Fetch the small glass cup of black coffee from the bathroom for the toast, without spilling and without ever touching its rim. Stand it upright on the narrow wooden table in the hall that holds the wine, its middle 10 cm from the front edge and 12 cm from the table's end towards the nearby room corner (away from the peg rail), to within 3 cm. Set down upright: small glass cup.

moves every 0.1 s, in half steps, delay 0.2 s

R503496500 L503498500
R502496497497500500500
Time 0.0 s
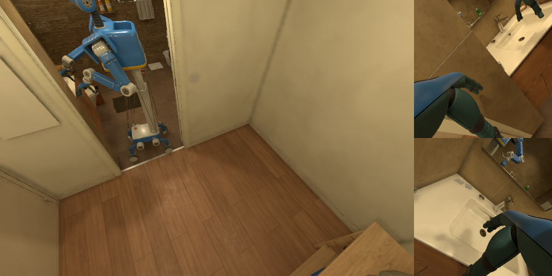C550 R154750634500600500405500468096t515488623i521606624m504606625e212685717 L239737569500600500595500532096t515512623i521394624m504394625e341713559

R502494494493502500500t500501500i500499500m500499500
R504492488487502497500t500503501i500498501
R506490482478504496500t500509503i500495502m500496501
R508488476472504494500t500502501i500498501m500497500
R508484470466506494500t500501501i500498501m500499500
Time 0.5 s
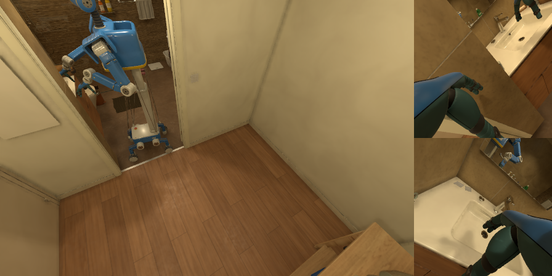C550 R154749631502600491405499469096t515491624i521604625m504605625e213686718 L239737569500600500595500532096t515512623i521394624m504394625e341713559

R508484466465506493500t500501501
R508484466462506494500t500510502i500496501m500499500
R510486465462506494500t500502501i500499500m500499500
R508486466462506494500t500512502i500493502m500495500
R510486465462506494500t500498498i500498499
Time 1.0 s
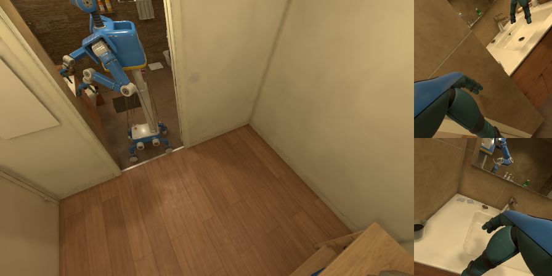C550 R156746623507593465404497474089t515498626i521600626m504603626e217689719 L240737569500600500595500532096t515512623i521394624m504394625e341713559

R510486465463506492500m500496500
R510486465462506494500t500496498m500496500
R508488466462506494500t500500499i500501500m500498500
R508488466462506494500t500513501i500492501m500494500
R510486465463506492500t500503500i500495500
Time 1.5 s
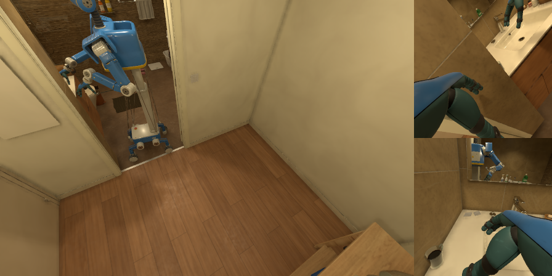C550 R158742612510575434402496481084t515498624i521597625m504597625e224696718 L240737569500600500595500532096t515512623i521394624m504394625e340713559

R510486465463506492500t500501500i500498499
R510488465462506494500t500499500i500503500m500499500
R510490465464506495500t500509500i500497500m500497500
R510490465465506493500t500499500i500499500m500500499
R509490469469504494500t500508500i500493500m500497500
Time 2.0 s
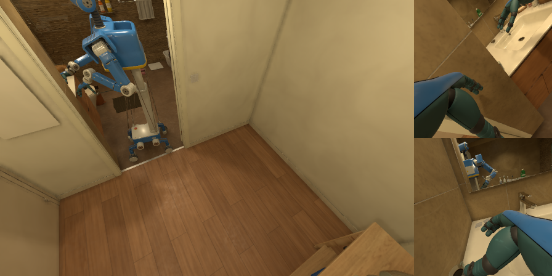C550 R160739604511552415401498486075t515503625i521594626m504592625e227701714 L240737569500600500595500532096t515512623i521394624m504394625e340713559

R508490476474504495500t500499500i500497500m500496500
R507492480481502498500t500501499m500495500
R505496486487502497500t500500499m500499500
Rt500510500i500494500m500497500
Rt500504500i500498500
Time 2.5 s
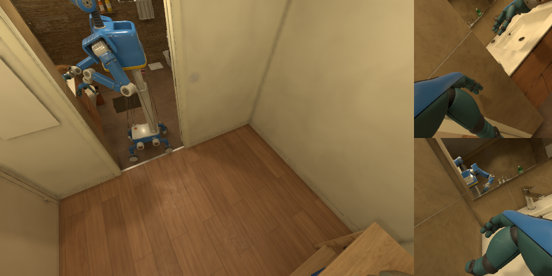C550 R162737597510531406401500489064t515508625i521588626m504587625e229705710 L240737569500600500595500532096t515512623i521394624m504394625e340713559

R503496500t500498500m500499500
hold
hold
hold
hold
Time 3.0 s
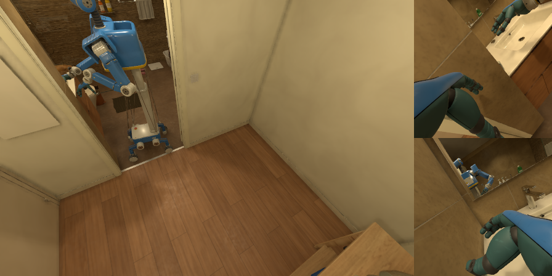C550 R162736596510530405401500490062t515508624i521585626m504586625e229705709 L240737569500600500595500532096t515512623i521394624m504394625e340713559

R504496501
R504494501
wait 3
R503498500
R503504500e498506499 L502504501e500508500
R503516500e498518499 L502516501e500520500
R502530501e500532500 L502530501e500534500
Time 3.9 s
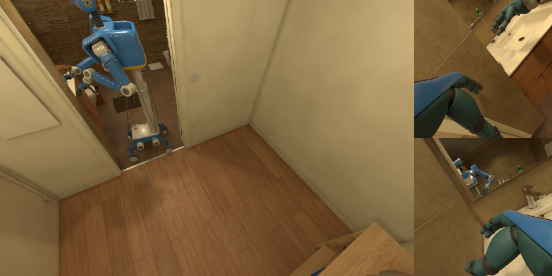C550 R162736596510530405401500490062t515508624i521585626m504586625e230705709 L240737569500600500595500532096t515512623i521394624m504394625e340713559

R502540501e498540499 L503542500e500542500
R502550501e497544498 L503552500e503544500
R502552501e497544498 L503554500e504544501
R502548501e498544499 L502548501e502544501
R503544500e498544499 L502542501e500546500
